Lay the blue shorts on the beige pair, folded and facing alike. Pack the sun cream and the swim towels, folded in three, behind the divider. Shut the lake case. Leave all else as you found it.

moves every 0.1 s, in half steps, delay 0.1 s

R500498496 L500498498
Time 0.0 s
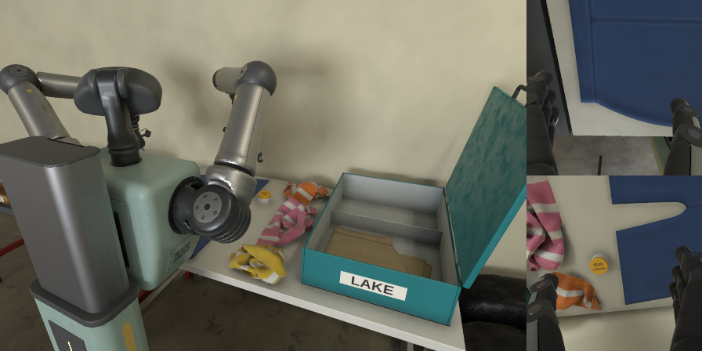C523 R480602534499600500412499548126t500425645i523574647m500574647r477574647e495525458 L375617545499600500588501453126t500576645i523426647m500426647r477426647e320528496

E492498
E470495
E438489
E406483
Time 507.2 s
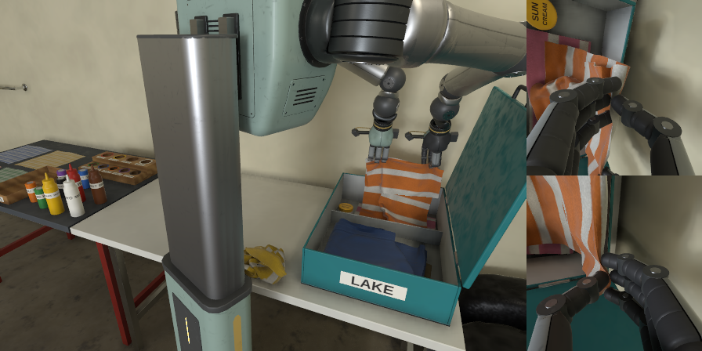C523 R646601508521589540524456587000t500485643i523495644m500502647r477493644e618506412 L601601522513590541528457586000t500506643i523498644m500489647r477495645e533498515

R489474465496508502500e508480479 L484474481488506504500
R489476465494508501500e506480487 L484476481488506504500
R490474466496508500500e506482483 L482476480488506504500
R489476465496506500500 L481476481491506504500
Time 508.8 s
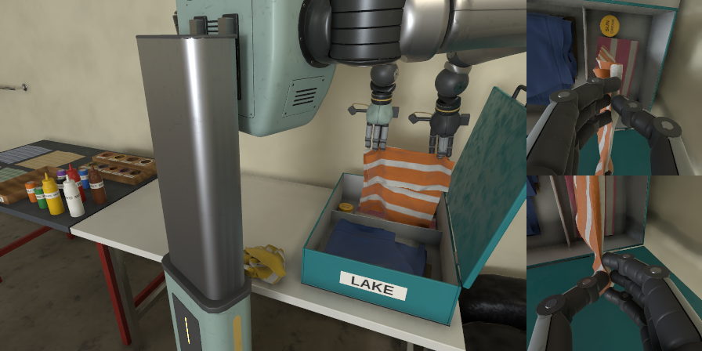C523 R635582480522593529537465586000t500485643i523496645m500502647r477493644e623492390 L591582500507599513542485590000t500506643i523498644m500489647r477494646e527482523

hold
hold
L493500503500500500500
R499498497498500499500
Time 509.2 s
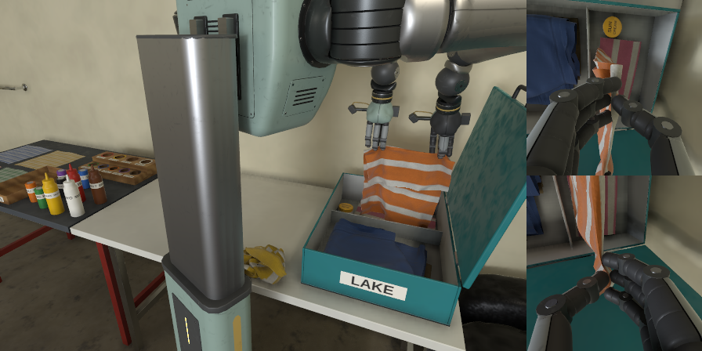C523 R634581479522593528537465586000t500485643i523496645m500502647r477493644e623492389 L590581500506599513542486590000t500506643i523498644m500489647r477494646e527480522

R499498497
hold
hold
hold
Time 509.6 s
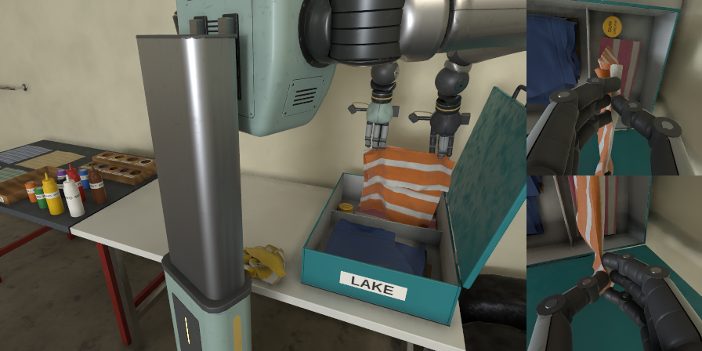C523 R634581479522593528537466586000t500485643i523496645m500502647r477493644e623491389 L590581499506599513542486590000t500506643i523498644m500489647r477494646e527480522

hold
hold
hold
hold
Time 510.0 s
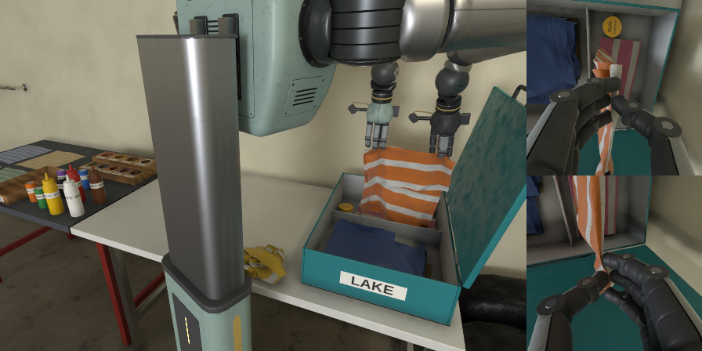C523 R634581479522593528537466586000t500485643i523496645m500502647r477493644e623491389 L590581500506599513542486590000t500506643i523498644m500489647r477494646e527481522

hold
hold
hold
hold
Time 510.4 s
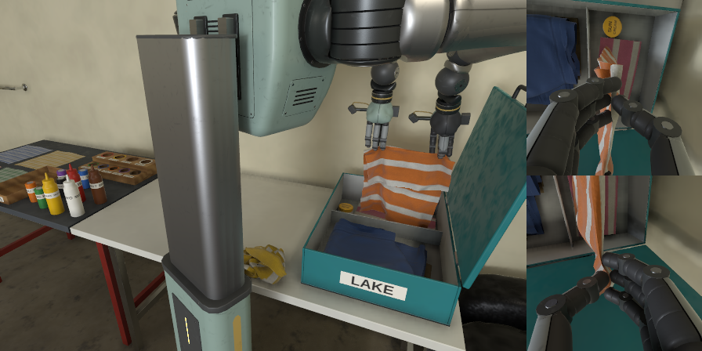C523 R634581479522593528537466586000t500485643i523496645m500502647r477493644e623491389 L590581499506599513542486590000t500506643i523498644m500489647r477494646e527481522

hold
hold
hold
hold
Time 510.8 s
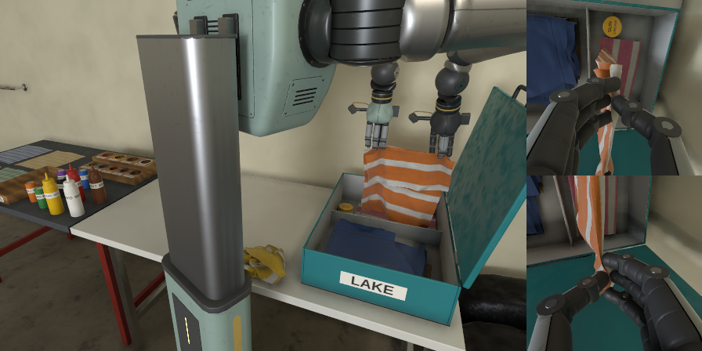C523 R634581479522593528537466586000t500485643i523496645m500502647r477493644e623491389 L590581499506599513542486590000t500506643i523498644m500489647r477494646e527481522

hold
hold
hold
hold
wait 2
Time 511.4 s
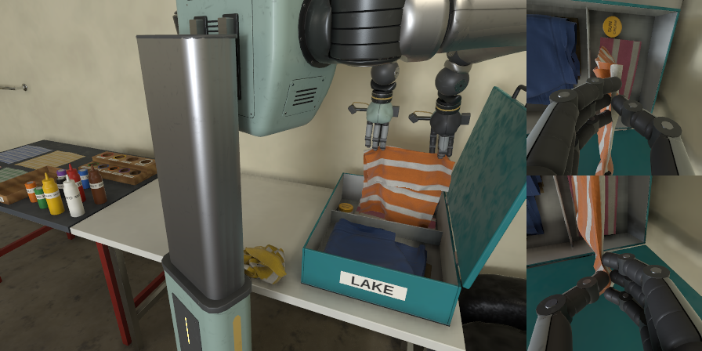C523 R634581479522593528537466586000t500485643i523496645m500502647r477493644e623491389 L590581499506599513542486590000t500506643i523498644m500489647r477494646e527481522

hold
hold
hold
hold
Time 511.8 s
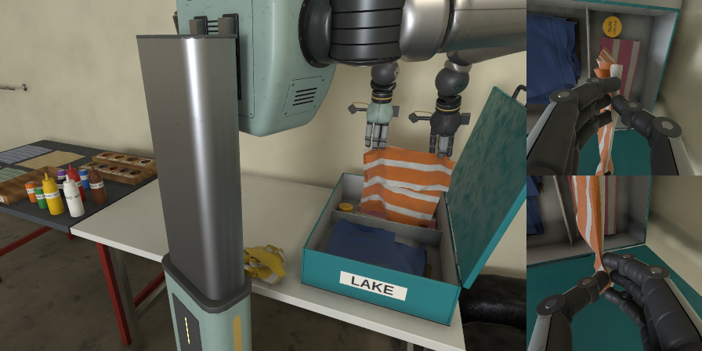C523 R634581479522593528537466586000t500485643i523496645m500502647r477493644e623491389 L590581499506599513542486590000t500506643i523498644m500489647r477494646e527481522

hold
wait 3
R499502497497502501500 L492502502500504500500
R499504497497506501500 L492504502499508502500
R501504498494508501500 L491506504499512502500
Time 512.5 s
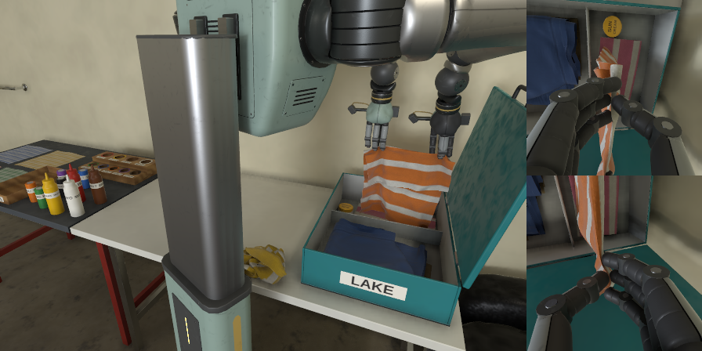C523 R634582479522594527538467586000t500485643i523496645m500502647r477493644e623491390 L590582499506599512544486589000t500506643i523498644m500489647r477494646e527481522

R501506498494510501500 L492508502497516501500
R501506498494512501500 L492508502497516501500
R499506497494510501500 L492508502498514503500
R499506497494508501500 L492508502499512502500
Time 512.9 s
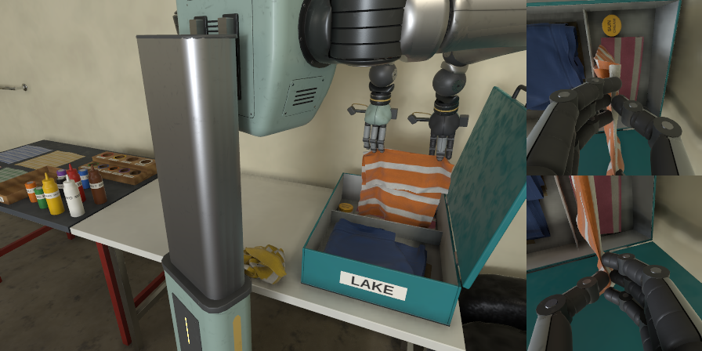C523 R634583479522595522545470584000t500485643i523496645m500502647r477493644e623492393 L590583499507599510553488584000t500506643i523498644m500489647r477494646e526481524

R501504498497506501500 L492506502499510502500t500491496
R501502498497504501500
hold
hold
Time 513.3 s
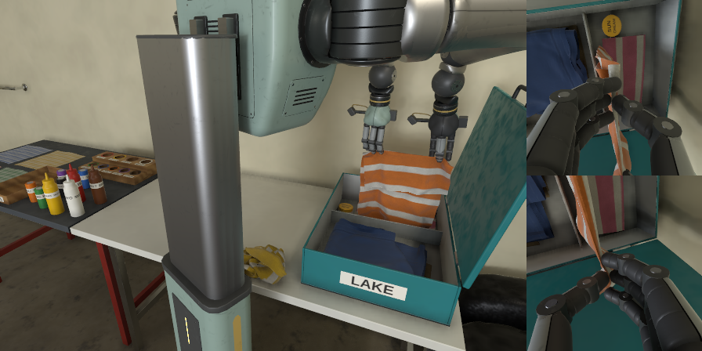C523 R634584479522596519549473583000t500485643i523496645m500502647r477493644e623492395 L590584499506599508558490581000t500506643i523498644m500489647r477495645e526481524

R499498497
hold
hold
hold
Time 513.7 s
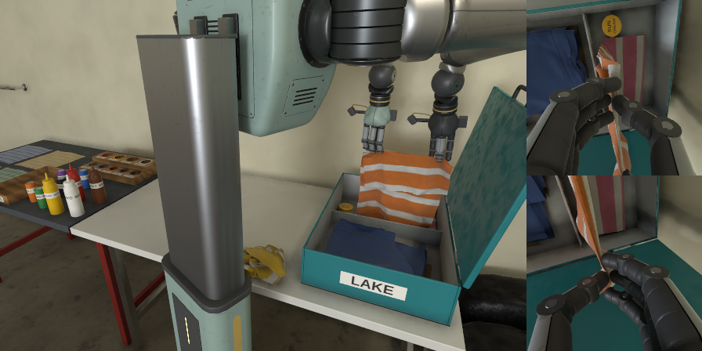C523 R634584478522596519549473583000t500485643i523496645m500502647r477493644e623492396 L590584499506599508558490581000t500506644i523498644m500489647r477495645e526481524

hold
hold
hold
hold
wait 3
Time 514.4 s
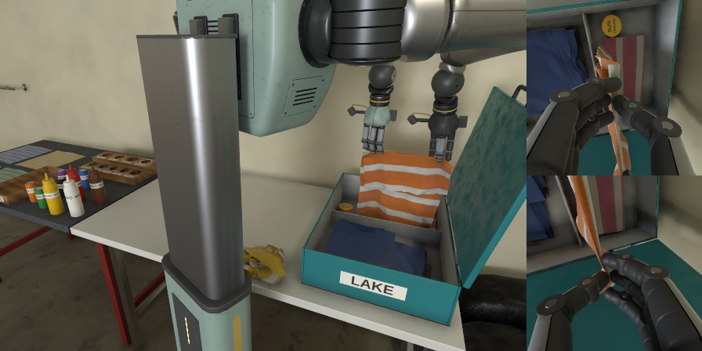C523 R634584478522596519549473583000t500485643i523496645m500502647r477493644e623492396 L590584499506599508558490581000t500506644i523498644m500489647r477495645e526481524

hold
hold
R503506502501500498500 L496508507501500498500
R505514508 L497516512504500498500
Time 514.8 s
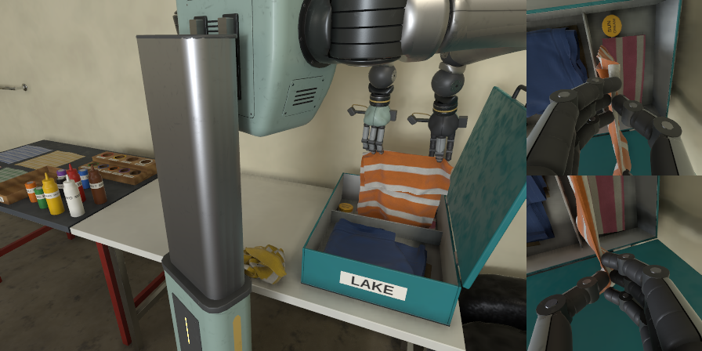C523 R634584478522596519549473583000t500485643i523496645m500502647r477493644e623492396 L590584499506599508558490581000t500506644i523498644m500489647r477495645e526481524

R507522511501500498500 L501522517504500498500
R508526517502498497500 L504526521505500496500
R509526520502498497500 L503526525505498496500
R510524522504500498500 L503524525504498498500
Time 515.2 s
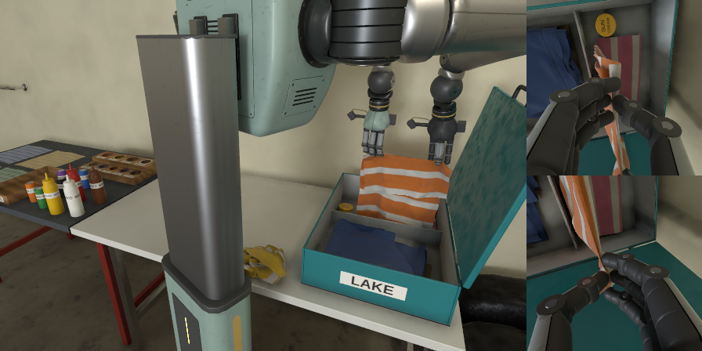C523 R636589481523595520548471583000t500485643i523496645m500502647r477493644e622495398 L591589502509599511558486580000t500506644i523498644m500489647r477495645e527484524

R511522523 L505524526506498499500
R511524523502498497500 L505526529507498497500
R512524522502498497500 L507524528505498496500
R511524523504498498500 L505524526504498498500
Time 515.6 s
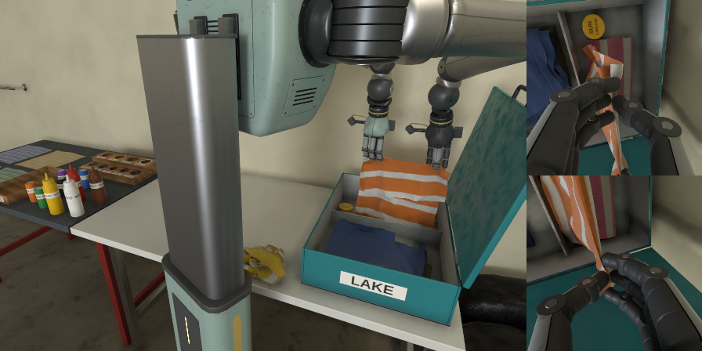C523 R638594487524595522547469582000t500485643i523496645m500502647r477493644e622499402 L594594508510598514557482580000t500506644i523498644m500489647r477495645e527488523

R511524523e492512528 L504524528504498498500
R511524523502500497500 L505524529505498496500
R510522525504500498500 L505524529505498496500
R510524522504498498500 L507524528505498496500
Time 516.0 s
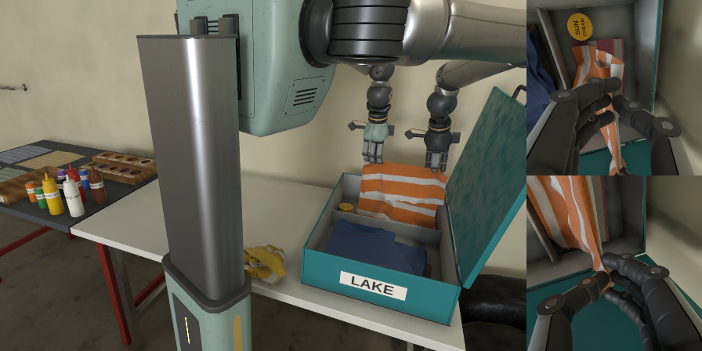C523 R641600492524594525546466582000t500485643i523496645m500502647r477493644e620502407 L596600513512598517555479581000t500506644i523498644m500489647r477495645e528491523

R510524522 L505524526507498497500
R511526521502498497500 L506526525507498497500
R511526521505496496500 L506526525508496495500
R511526521505496496500 L506526525508496495500
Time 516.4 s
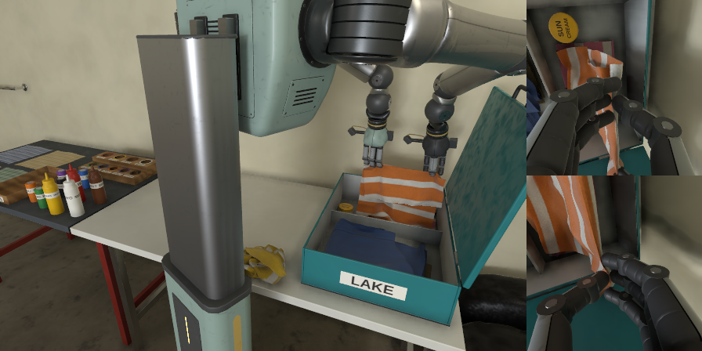C523 R643605498525593527545464582000t500485643i523496645m500502647r477493644e618506412 L599605519514597521554475581000t500506644i523498644m500489647r477495645e529496522

R509524520505496496500 L502526523508498495500e499534497
R508522517 L502522523505498496500e498532499
R507518516504498498500 L500520519505496496500e500526496
R505514510 L501514514
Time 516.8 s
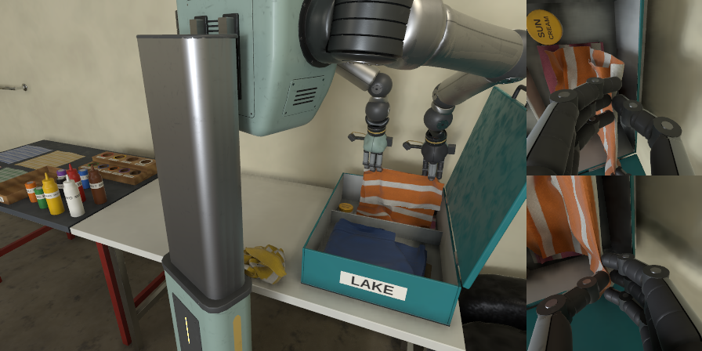C523 R646611502526592530542461582000t500485643i523496645m500502647r477493644e616510415 L601611523516595525551470580000t500506644i523498644m500489647r477495645e529501521

R503508502 L497508508
hold
hold
hold
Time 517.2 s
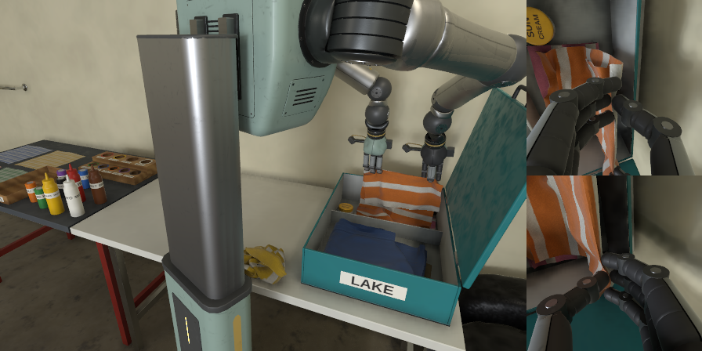C523 R647613504526591532541460582000t500485643i523496645m500502647r477493644e616511416 L602613525517595527550468580000t500506644i523498644m500489647r477495645e529503521

hold
hold
hold
R496488491498500499500 L491488495499500502500
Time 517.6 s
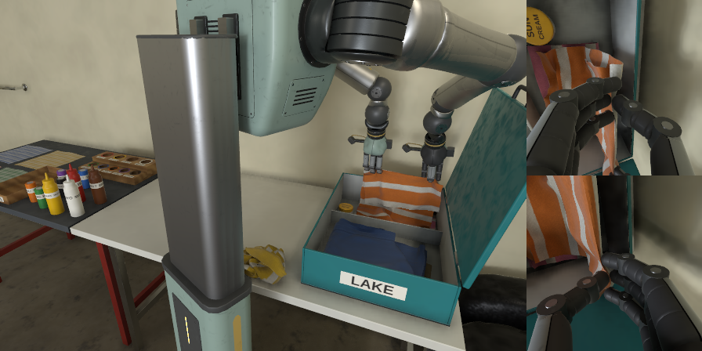C523 R646613504526591532541460582000t500485643i523496645m500502647r477493644e616511416 L602613525517595527550468580000t500506644i523498644m500489647r477495645e529503521

R493476481 L487476487498502503500
R488464474497502501500 L482466480495502504500
R487458468494504501500 L479460473492502505500
R488456467494504501500e509470485 L480458471492502505500
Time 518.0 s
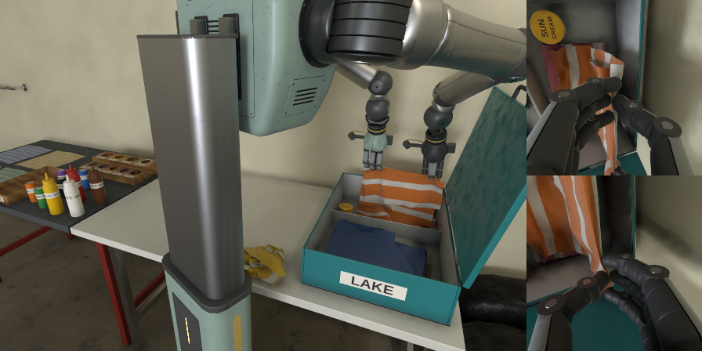C523 R644608500526592530542461582000t500485643i523496645m500502647r477493644e618509413 L600608521515596524552472581000t500506644i523498644m500489647r477495645e529500522

R486458466493504503500e508468486 L480458471492502505500
R485456467493504503500 L479458473491502506500
R485456467494504501500 L477458472493504507500
R486456466494504501500 L479458469493504507500
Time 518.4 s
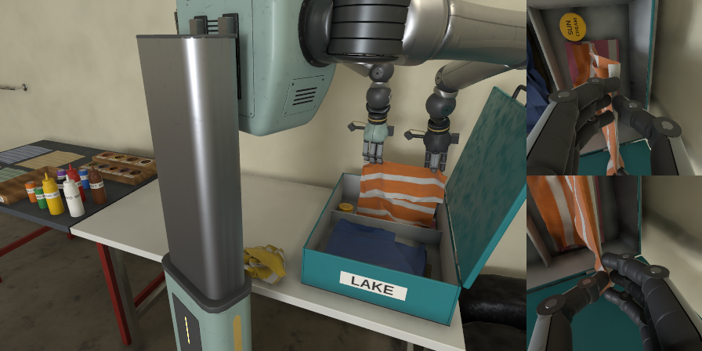C523 R641599493525593526546465582000t500485643i523496645m500502647r477493644e620502408 L597599514512598518554478581000t500506644i523498644m500489647r477495645e527494524

R485456463496502502500 L478458467494502506500
R485458463496502502500 L478458467492502505500
R485460463494502501500 L478460467
R484460462494502501500 L476462466495500504500
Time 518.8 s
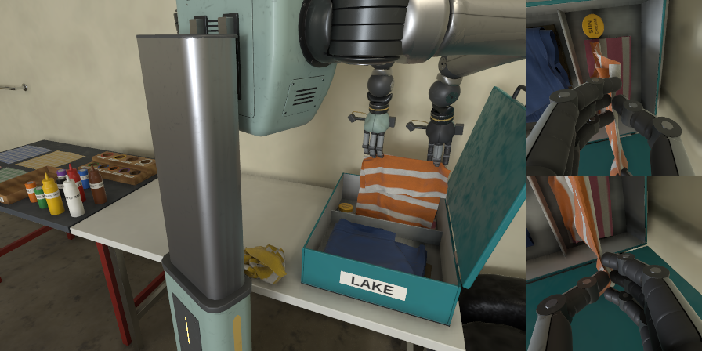C523 R638590486524594523548468582000t500485643i523496645m500502647r477493644e622497401 L593590506510599512557484581000t500506644i523498644m500489647r477495645e526489525

R484462462494502501500 L476464466494500506500
R485466463496502502500 L476468466495502504500e500478496
R486472466496502502500 L477474469498502503500e500470493
R487486468e501488487 L479488473498500503500e505478489
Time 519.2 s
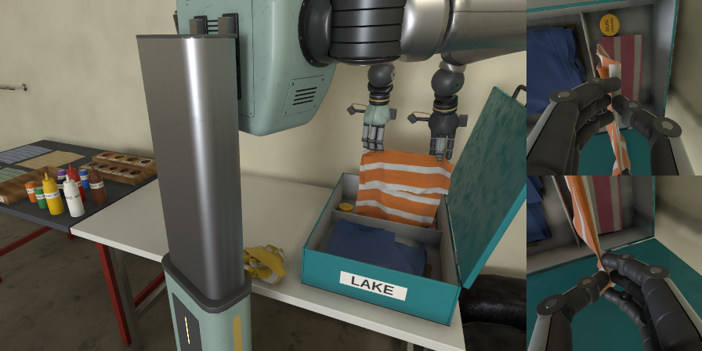C523 R634583478523595520550471582000t500485643i523496645m500502647r477493644e623493394 L590583499508599509558488580000t500506644i523498644m500489647r477495645e525484525

R488502474 L483502478e506492490
L487506490e503496495
R499502494 L491504499e500500500
hold
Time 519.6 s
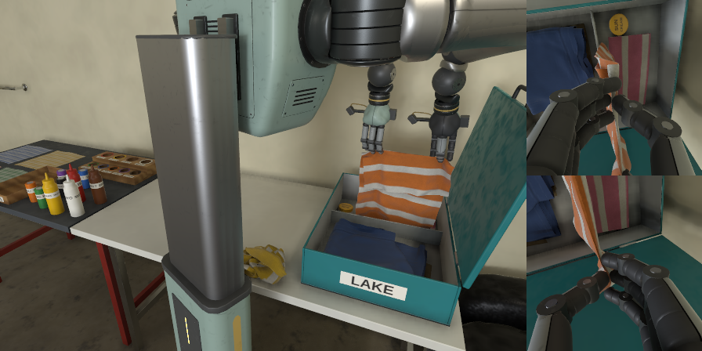C523 R632583474522596519550472582000t500485643i523496645m500502647r477493644e623491391 L588582494507599508558489581000t500506644i523498644m500489647r477495645e526480523

hold
hold
hold
hold
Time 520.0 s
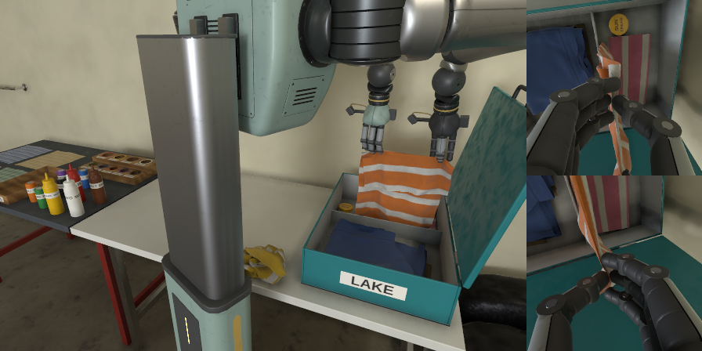C523 R632583474522596519550472582000t500485643i523496645m500502647r477493644e623491391 L588583495507599508558489581000t500506644i523498644m500489647r477495645e526480524

hold
R500498500
hold
hold
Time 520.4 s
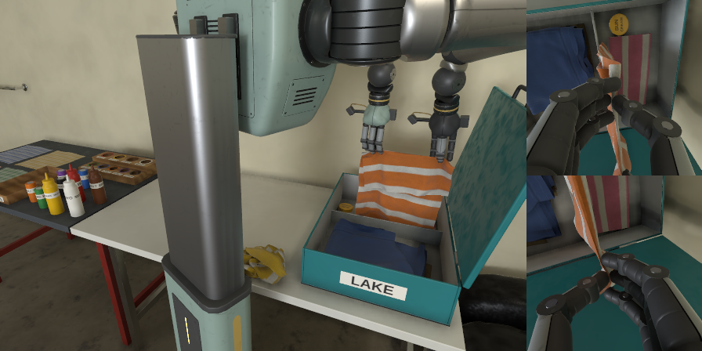C523 R632583474522596519550472582000t500485643i523496645m500502647r477493644e623491391 L588583494506599508558490581000t500506644i523498644m500489647r477495645e526480523

R502506501 L495508504
R502514504 L496516507
R505520510 L499520513
R508520517 L502520520503500499500
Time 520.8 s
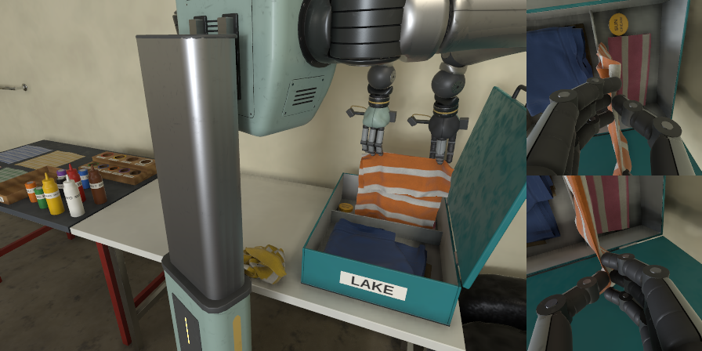C523 R633585474522596519550472582000t500485643i523496645m500502647r477493644e623492392 L588585495506599508558489581000t500506644i523498644m500489647r477495645e527481523

R510514522501500498500 L505514526
R512506526 L506508532503500499500
R513504529502500497500 L508506533504500498500
R513506529 L508506533
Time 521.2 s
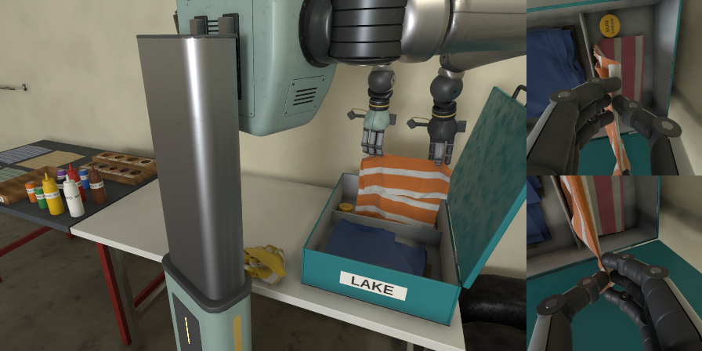C523 R635588480523595520550471582000t500485643i523496645m500502647r477493644e623494396 L591588501507599510558488580000t500506644i523498644m500489647r477495645e527483524

R513506529504500498500 L508506533
R514504530 L508506533504500498500
R513506529502498497500 L508510533
R512510526502498497500 L506512532504500498500
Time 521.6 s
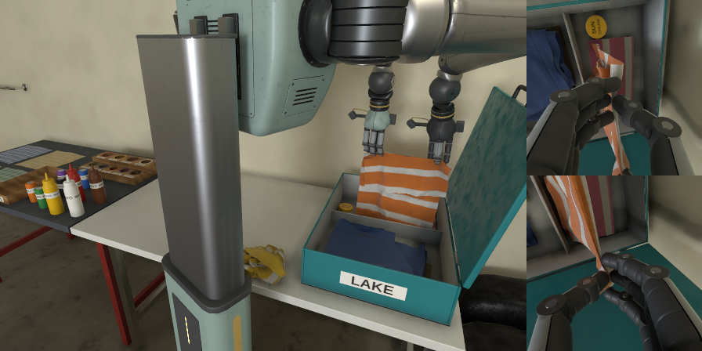C523 R638589487524595522549469581000t500485643i523496645m500502647r477493644e622496401 L594589507509599512558485580000t500506644i523498644m500489647r477495645e527484524

R510516525504498498500 L505516529504498498500
R511518523e493508526 L505518526505496496500
R511522521502498497500 L506522525505498496500
R509522520502496497500 L504524524507498497500
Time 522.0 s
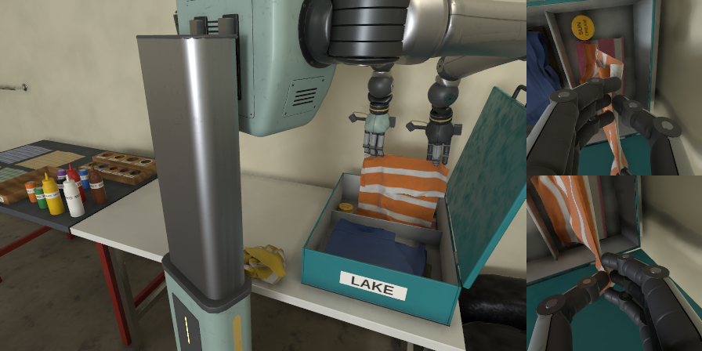C523 R641593492525594524548467581000t500485643i523496645m500502647r477493644e621498406 L596593513511598514557482580000t500506644i523498644m500489647r477495645e527487524

R507526519504496498500 L504526524507498497500
R509526520504498498500 L504526521505498496500
R508528517504498498500 L504526521505496496500
R507526516504498498500 L502528520507496497500
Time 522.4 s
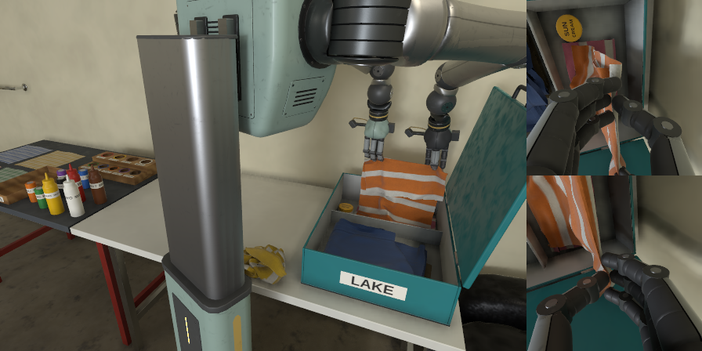C523 R643599497525593527546464581000t500485643i523496645m500502647r477493644e619502409 L598599518513598518555478580000t500506644i523498644m500489647r477495645e528491523

R505528515502496497500 L501528517508498495500
R506528513502496497500 L501528517506498494500
R506530513 L501530517505496496500
R506530513504498498500 L502530515507496497500
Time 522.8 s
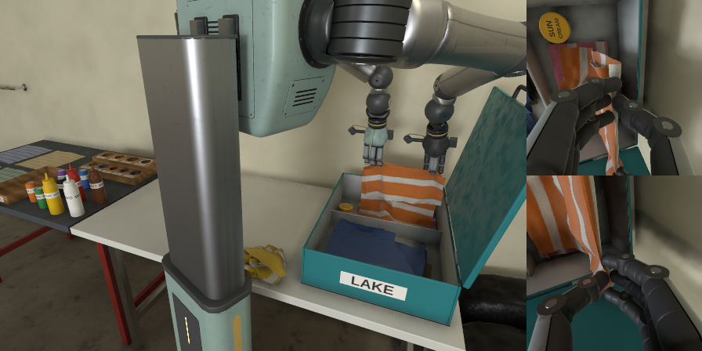C523 R645605500526592529544462582000t500485643i523496645m500502647r477493644e618506412 L600605521515596522553473581000t500506644i523498644m500489647r477495645e529495522

R506526513 L501528514507498497500e501536494
R505524508501498498500 L502524513505498496500
R502520508501496498500 L499522513505498496500
R501516506 L496516510504498498500
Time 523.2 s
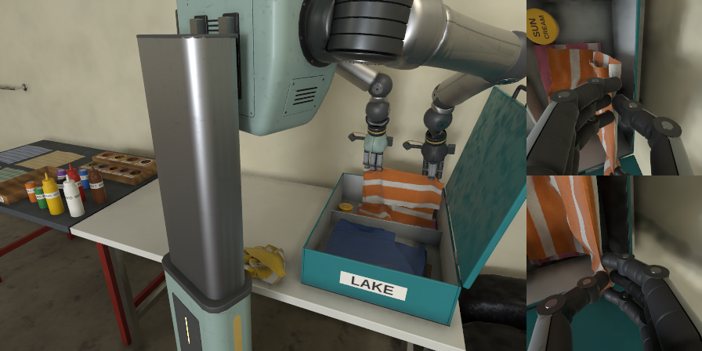C523 R646611503526591531542460582000t500485643i523496645m500502647r477493644e616510415 L601611524517595526551469580000t500506644i523498644m500489647r477495645e529501521

R502508501 L497508505
R500500500501500498500
hold
hold
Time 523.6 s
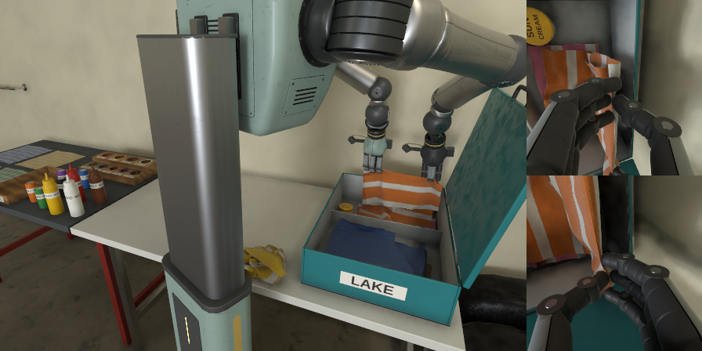C523 R646613504527591532541460582000t500485643i523496645m500502647r477493644e616511416 L602613525517595527550468580000t500506644i523498644m500489647r477495645e529503521

hold
R500492500 L493492500
R501486503500498500500 L492486497
R502478504 L491480492500498500500
R502474504501498498500 L490476489
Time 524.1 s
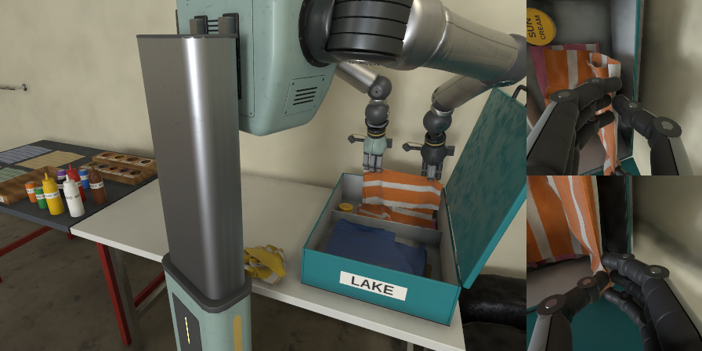C523 R647612504526591532541460582000t500485643i523496645m500502647r477493644e616511416 L601612524517595527550468580000t500506644i523498644m500489647r477495645e529502521

R500472504501496498500 L490474489499498502500
R500474504 L490474489
R505476508500498500500e497486512 L491476492
R505480510501496498500e496488514 L493482496500498500500
